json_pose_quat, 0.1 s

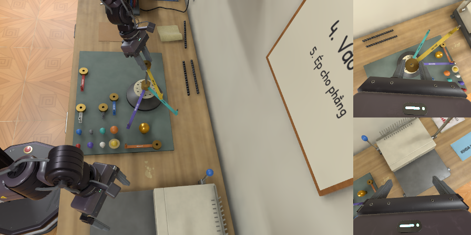R 597 -125 281, 47 -5 -88, -10 -99 0, 110. L 530 405 232, 49 -6 -87, -13 -99 0, 36. Base. Camera 672 -252 984, 3 52 -85, 96 22 16
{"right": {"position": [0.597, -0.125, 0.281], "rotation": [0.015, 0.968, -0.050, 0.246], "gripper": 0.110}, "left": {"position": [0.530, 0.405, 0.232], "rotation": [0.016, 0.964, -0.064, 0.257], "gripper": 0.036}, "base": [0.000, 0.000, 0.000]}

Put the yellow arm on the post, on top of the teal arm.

{"right": {"position": [0.596, -0.125, 0.281]}, "left": {"position": [0.533, 0.406, 0.228], "rotation": [0.024, 0.962, -0.092, 0.258], "gripper": 0.024}}
